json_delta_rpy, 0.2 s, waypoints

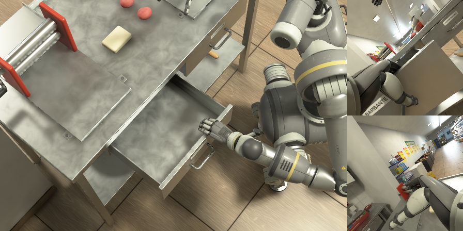R 613 -90 487, 64 74 -21, 77 -63 12, 81, tips 13 -10 103, 18 89 104, 3 90 105, -11 90 102, -24 88 86. L 512 163 74, 36 -35 -87, -61 61 -50, 62, tips 13 -3 105, 18 -77 105, 3 -77 105, -10 -77 102, -23 -78 90. Camera 656 847 1704, -1 -42 -91, -99 10 -4

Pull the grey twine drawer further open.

{"right": {"position": {"x": 0.0, "y": 0.0, "z": -0.1}}, "left": {"position": {"x": -8.4, "y": 7.7, "z": 0.0}, "thumb": {"thumb_x": 0.2, "thumb_y": -0.1, "thumb_z": -0.2}, "index": {"index_x": 0.0, "index_y": 0.2, "index_z": 0.5}, "middle": {"middle_x": 0.0, "middle_y": -0.2, "middle_z": 0.0}, "ring": {"ring_x": 0.0, "ring_y": 0.2, "ring_z": 0.0}, "little": {"little_x": -0.1, "little_y": -0.1, "little_z": 0.4}}}
